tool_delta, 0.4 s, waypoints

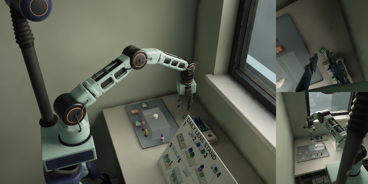R 230 1036 1291, 0 100 0, 99 0 14, 37. Base. Camera 1110, -2 58 82, 100 4 0

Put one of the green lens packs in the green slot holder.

R506499514490460444500 B500500500
